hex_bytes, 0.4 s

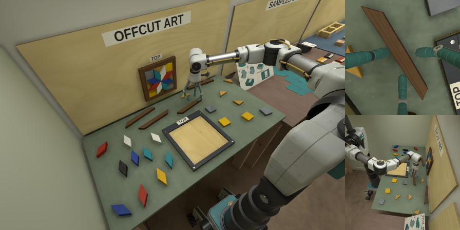R 106 716 821, 1 100 -1, -31 -1 -95, 48, tips 0 -31 200, 26 15 199, -26 15 199. Base. Camera 788, -4 73 68, 100 5 0

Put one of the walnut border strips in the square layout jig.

7BC7FF83D800800800B94800800800800800800800800800800800800
